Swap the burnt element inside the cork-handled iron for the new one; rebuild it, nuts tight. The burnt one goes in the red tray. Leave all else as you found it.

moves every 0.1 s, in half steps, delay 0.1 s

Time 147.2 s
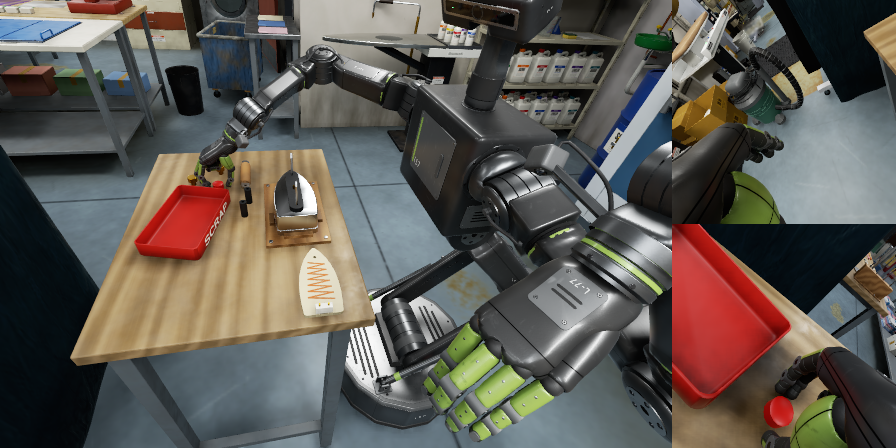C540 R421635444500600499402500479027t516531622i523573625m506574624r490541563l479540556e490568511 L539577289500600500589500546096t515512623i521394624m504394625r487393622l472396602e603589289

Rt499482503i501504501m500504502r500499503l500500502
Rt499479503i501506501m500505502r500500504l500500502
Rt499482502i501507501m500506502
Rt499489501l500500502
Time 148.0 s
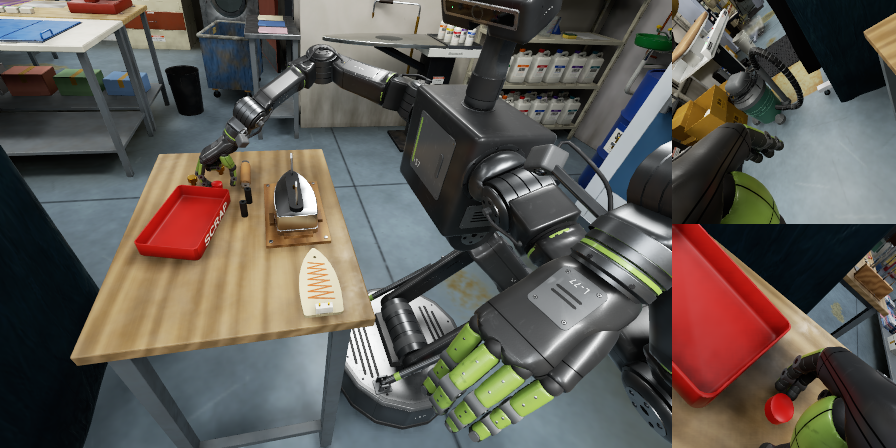C540 R422632445500600499402500479053t515511625i524579626m506578626r490540566l479539559e490566512 L539577289500600500589500546096t515512623i521394624m504394625r487393622l472396602e603589289

R542418482t500506500m500499499
R565428473
R579444465m500499500e513462504
R586454460501500501500
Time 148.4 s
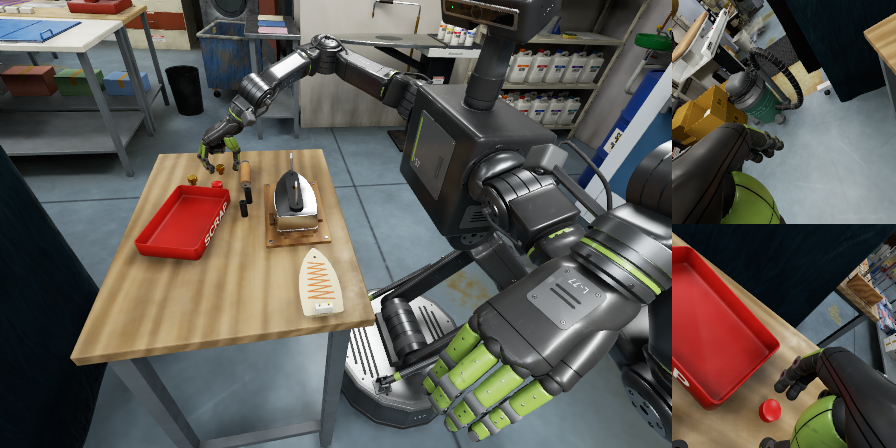C540 R432616440500600499402500479045t515517625i524576626m506577625r490540566l479539559e493559514 L539577289500600500589500546096t515512623i521394624m504394625r487393622l472396602e603589289

R587460462
R587462462500500500500
R587462462
R587462462500502500500
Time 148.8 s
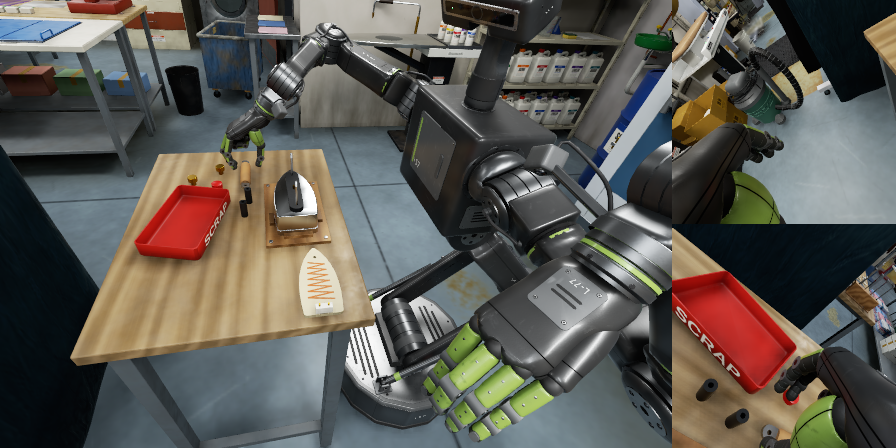C540 R451607431499600500402499479044t515517625i524576626m506576625r490540566l479539559e494552512 L539577289500600500589500546096t515512623i521394624m504394625r487393622l472396602e603589289

R588460460
R586462463500500500500e501456465
R580464466e502454463
R566470472500500500500e502462466
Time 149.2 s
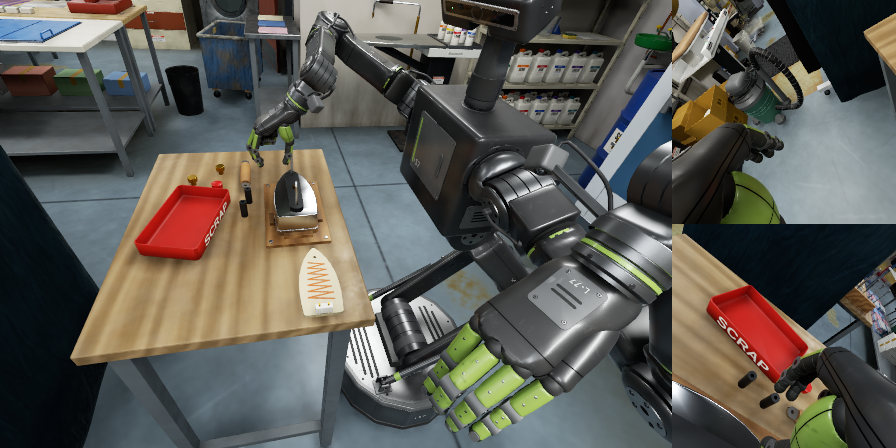C540 R470599423497600500402497480044t515517625i524576626m506576625r490540566l479539559e494543505 L539577288500600500589500546096t515512623i521394624m504394625r487393622l472396602e603589289

R548478479
R525488491
R507496498
hold
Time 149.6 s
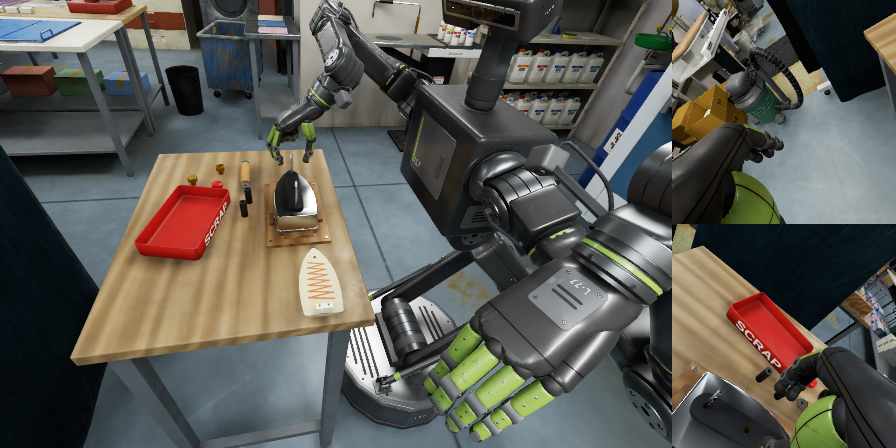C540 R479596419497600500402497480044t515517625i524576626m506576625r490540566l479539559e495540501 L539577288500600500589500546096t515512623i521394624m504394625r487393622l472396602e603589289

hold
hold
hold
R501518501t500497500i500503500m500503500
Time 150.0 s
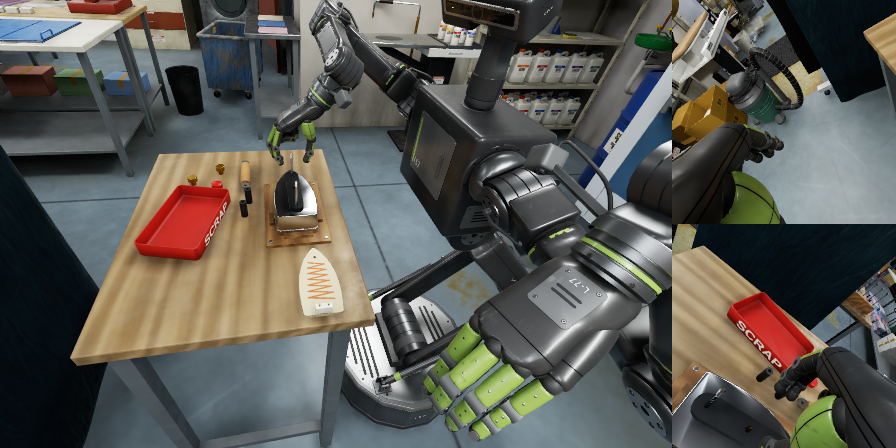C540 R478596419498600500402498480044t515517625i524576626m506576625r490540566l479539559e494540501 L539577289500600500589500546096t515512623i521394624m504394625r487393622l472396602e603589289

R501540501
R499558501499498501500
R499562501
R500558503
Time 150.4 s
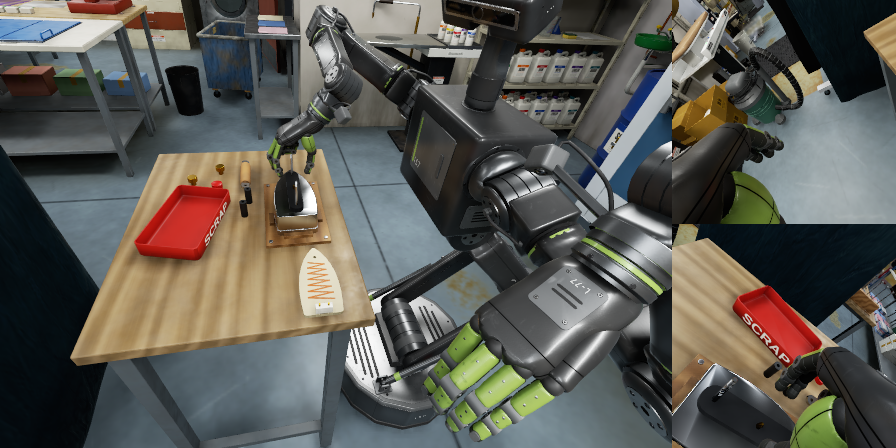C540 R478607419497600499402497479050t515515625i524579626m506579625r490540566l479539559e491545500 L539577289500600500589500546096t515512623i521394624m504394625r487393622l472396602e603589289

R501546501
R501524501
R501508501
hold
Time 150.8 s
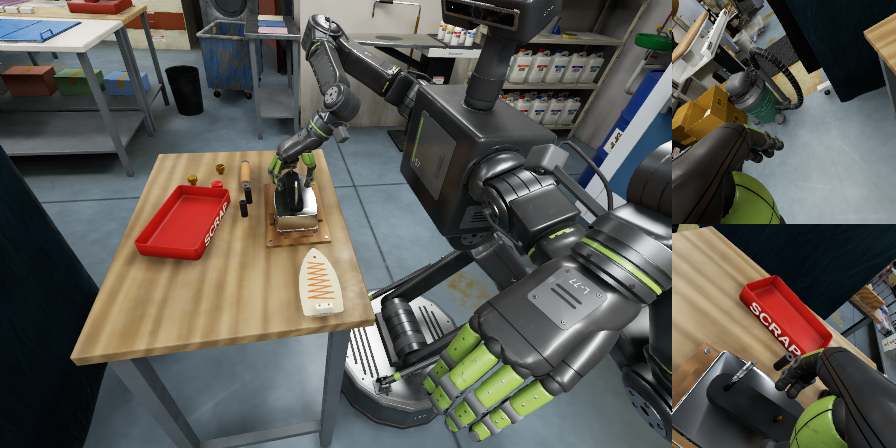C540 R478613419497600499402497479050t515515625i524579626m506579625r490540566l479539559e489548499 L539577289500600500589500546096t515512623i521394624m504394625r487393622l472396602e603589289

R500498503
hold
R500504503
R500510503
R500512503e500498492
R500512503e500498492
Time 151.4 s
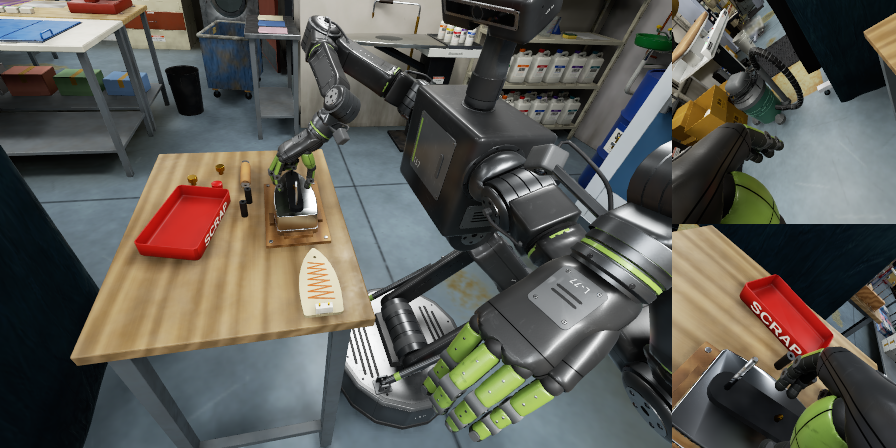C540 R478615419497600499402497479050t515515625i524579626m506579625r490540566l479539559e489549498 L539577289500600500589500546096t515512623i521394624m504394625r487393622l472396602e603589289

R500512503e497506494
R500514503500500500500
hold
hold
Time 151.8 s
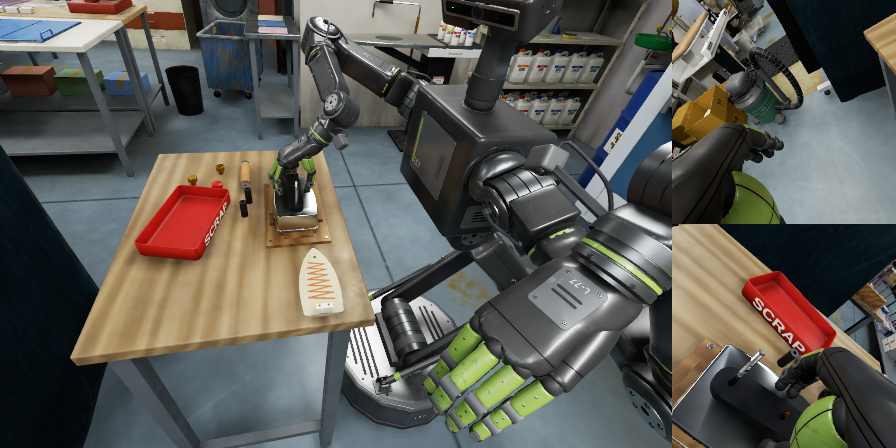C540 R478617419497600499402497480050t515514625i524579626m506579625r490540566l479539559e488549498 L539576289500600500589500546096t515512623i521394624m504394625r487393622l472396602e603589289

hold
Rt501507500i500494500m500494500
Rt500513500i500488500m500488500
Ri500487500m500488500
Rt500513500i500493500m500493500
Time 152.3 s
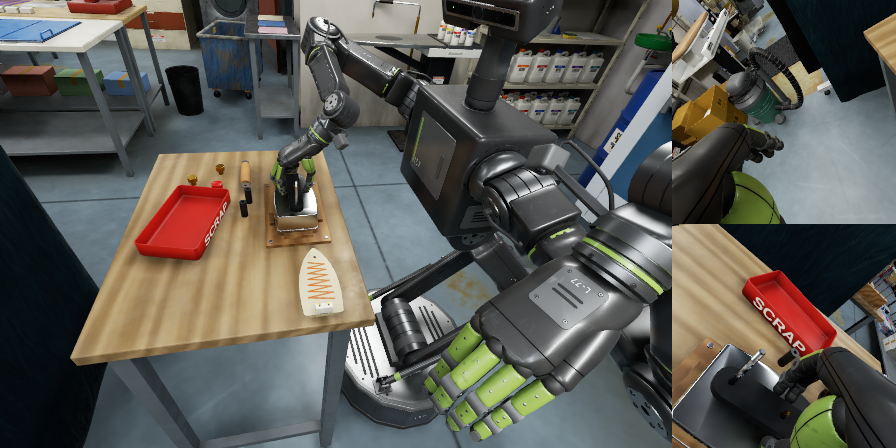C540 R478617419497600499402497480033t515522625i524570626m506570626r490540566l479539559e488549498 L539576289500600500589500546096t515512623i521394624m504394625r487393622l472396602e603589289

R500506503t501506498i499495498m500497498
Rt502521493i498488496m499490495r500500497l500500498
Rt504535485i497481493m499483492
Rt505538484i497479493m499481492r500500497l501500497
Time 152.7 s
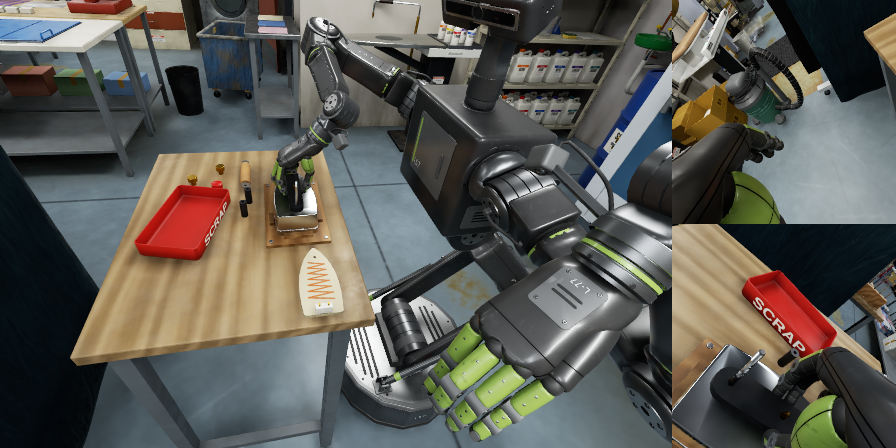C540 R478617419497600499402497480028t514525624i524568625m506569625r490540564l479540558e488550498 L539577289500600500589500546096t515512623i521394624m504394625r487393622l472396602e603589289

Rt505538484i497478493m499480492r500500497
Rr500500497l501501498
Rr500500497l500500498
Rr500500497l500500498
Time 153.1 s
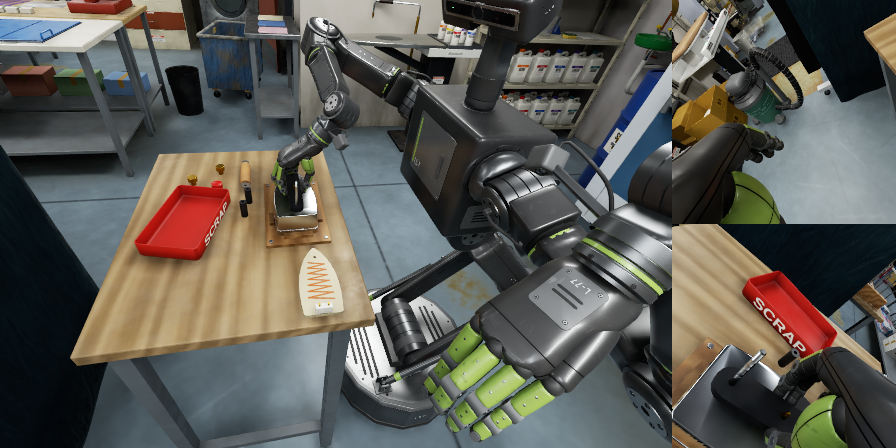C540 R478617419497600499402497479028t514526624i523568625m505568625r490540561l479540555e488550498 L539577288500600500589500546096t515512623i521394624m504394625r487393622l472396602e603589289

hold
Rr500501497l500501498
hold
hold
Rt505538484r499501499l500501499
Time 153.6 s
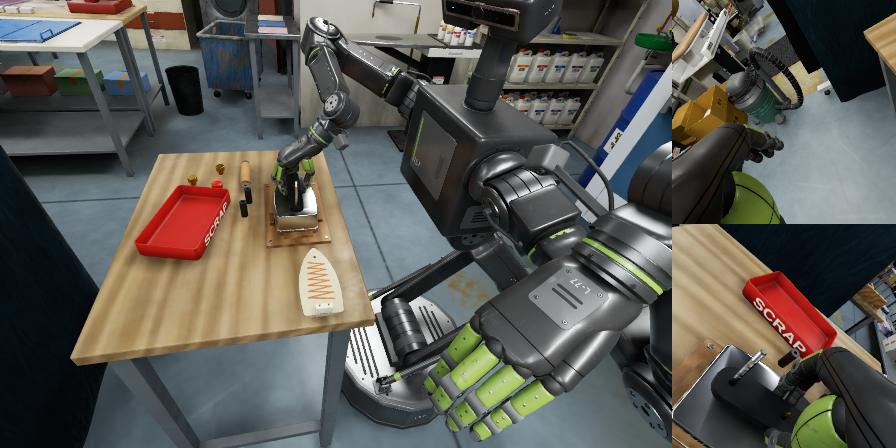C540 R478617419497600499402497479028t514526624i523568625m505568625r490541557l478541552e488550498 L539577289500600500589500546096t515512623i521394624m504394625r487393622l472396602e603589289

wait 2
R499502504t504538484r500502499
R499500504
hold
R500498503
R500492503
R500484503
R500474503
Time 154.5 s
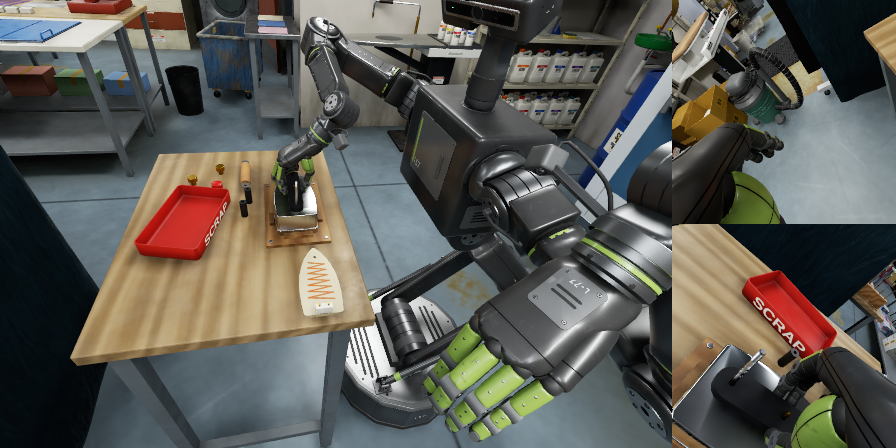C540 R478617419497600500402497479028t514525624i523568625m505568625r490543556l478542551e489549498 L539577289500600500589500546096t515512623i521394624m504394625r487393622l472396602e603589289

R500470503
R500478503
R500490503
hold
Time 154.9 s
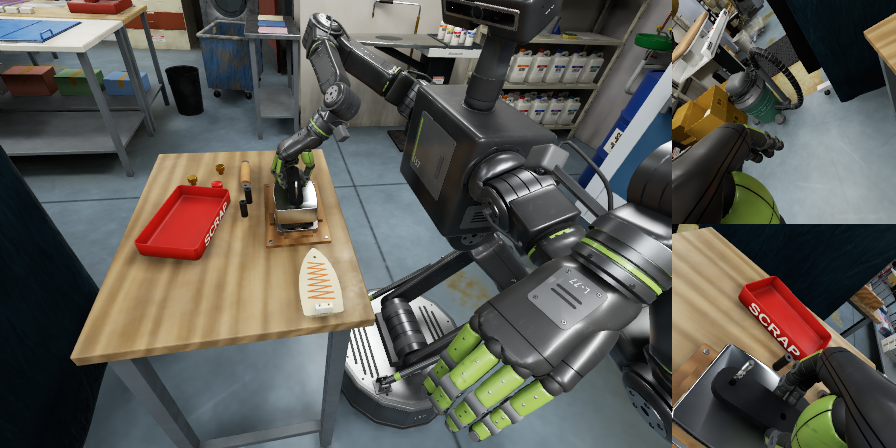C540 R478612419497600499402497479028t514525624i523568625m505568625r490543556l478542551e490547499 L539577289500600500589500546096t515512623i521394624m504394625r487393622l472396602e603589289

R500496503
R500494503
R500486503
R500472503499498501500
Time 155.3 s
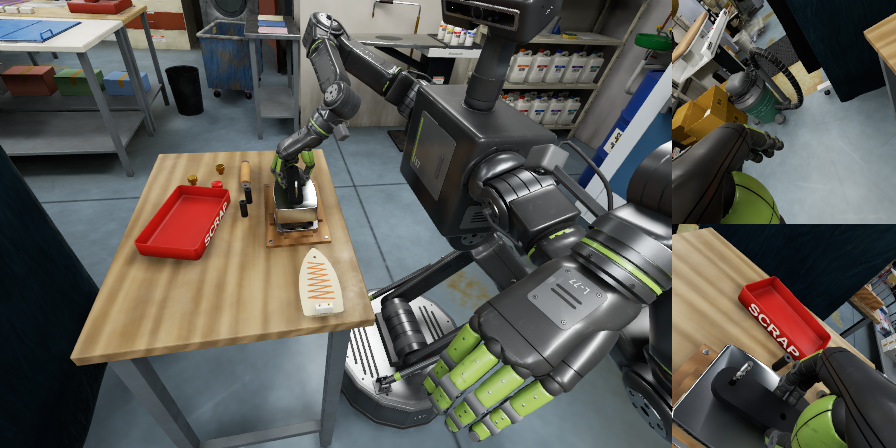C540 R478611419497600500402497479028t514525624i523568625m505568625r490543556l478542551e490547499 L539577289500600500589500546096t515512623i521394624m504394625r487393622l472396602e603589289

R500456503
R501444501
R501436501
R501432501
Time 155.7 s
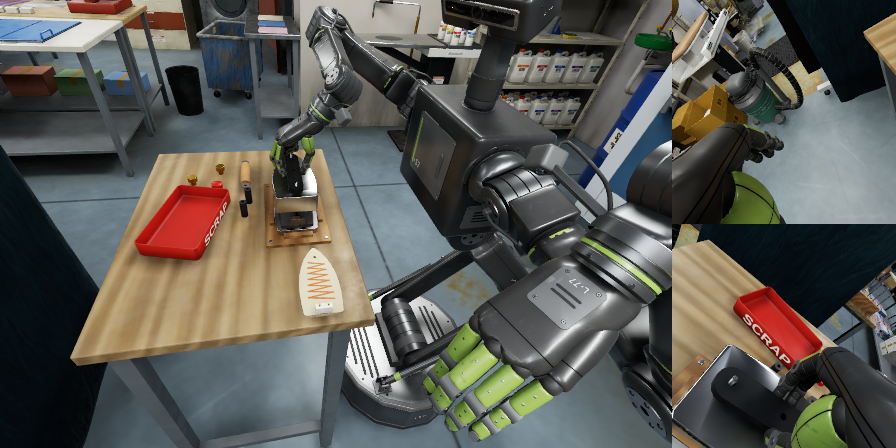C540 R478601419496600499402496479028t514525624i523568625m505568625r490543556l478542551e493542501 L539577289500600500589500546096t515512623i521394624m504394625r487393622l472396602e603589289

R500430500e520468505
R499432501e521468504
R500430503
R501426501
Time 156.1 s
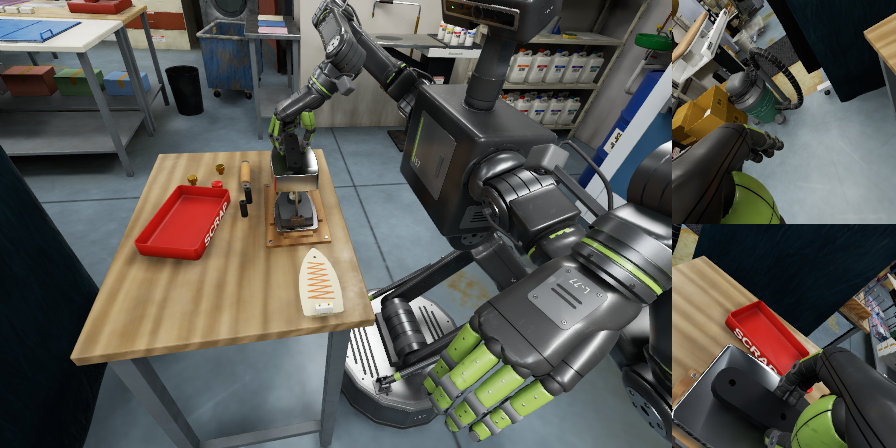C540 R478586419497600499402496479028t514525624i523568625m505568625r490543556l478542551e497536503 L539577289500600500589500546096t515512623i521394624m504394625r487393622l472396602e603589289

R501418501t503538483
R499418496
R488438475
R477466452
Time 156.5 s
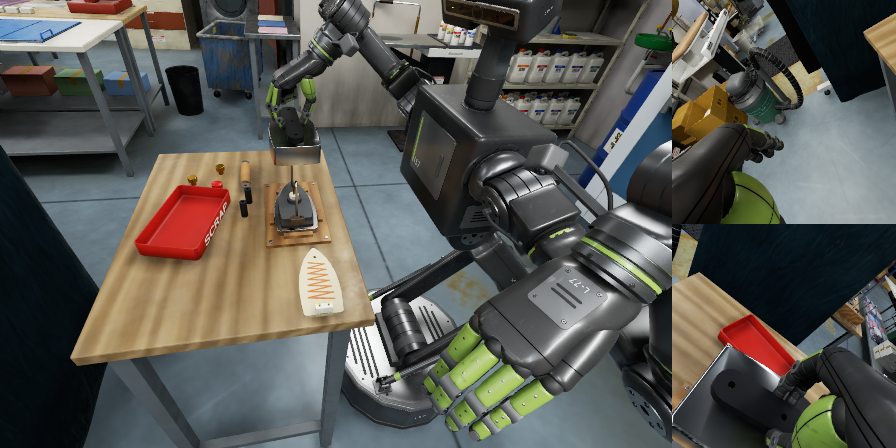C540 R478570417497600499402496479028t512525624i523567625m505568625r490543556l478542551e500531500 L539576289500600500589500546096t515512623i521394624m504394625r487393622l472396602e603589289

R469502437500498500500e483488437
R466528431
R468540433
R469544434
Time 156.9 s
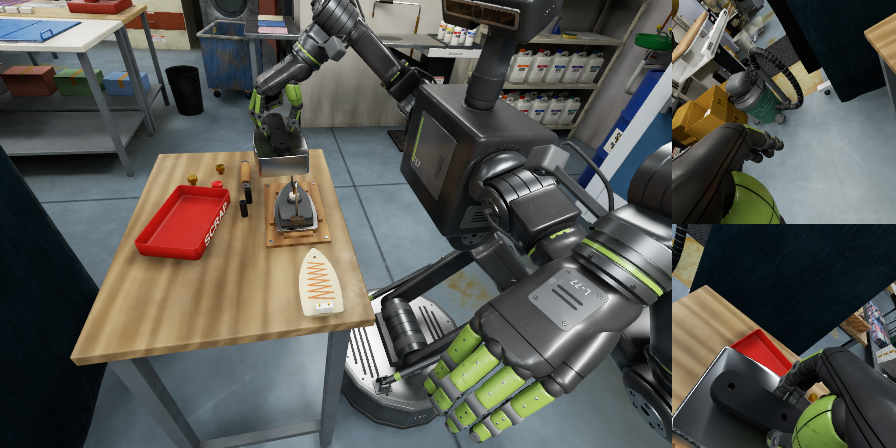C540 R471574401497600500403497478028t511525624i523567625m505568625r490543556l478542551e495530486 L539577288500600500589500546096t515512623i521394624m504394625r487393622l472396602e603589289

R469542434
R469542434
R469540434
R469540434t507538484
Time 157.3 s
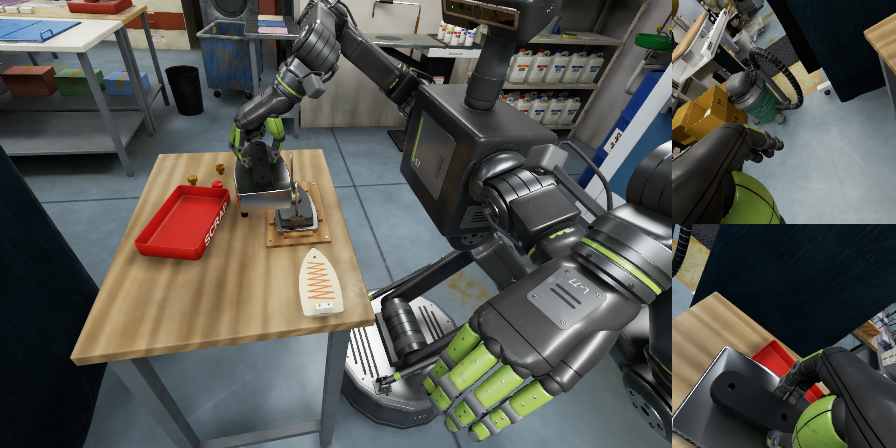C540 R464584386497600499403497478028t511525624i523567625m505568625r490543556l478542551e491535471 L539577288500600500589500546096t515512623i521394624m504394625r487393622l472396602e603589289

R471540433
R472540434
R471544435
R472548440
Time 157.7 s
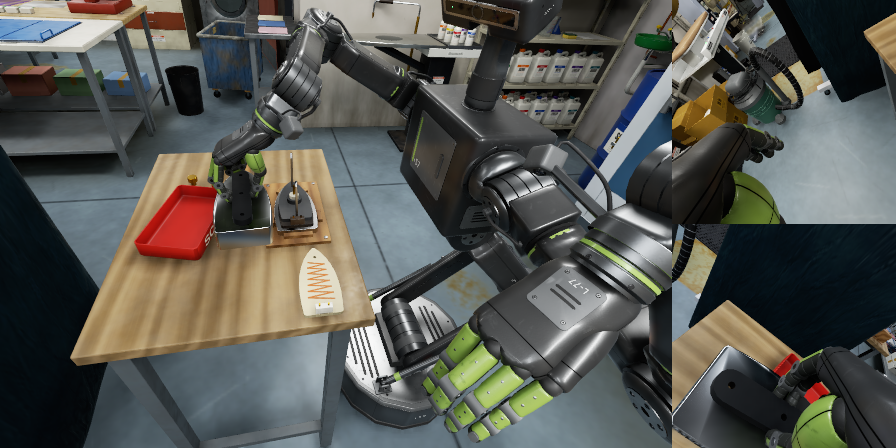C540 R457594371497600499403497478028t512525624i523567625m505568625r490543556l478542551e489542455 L539577288500600500589500546096t515512623i521394624m504394625r487393622l472396602e603589289

R478556451e489558445
R482566464e481582459
R490576482e478588476
R499580496e480586492
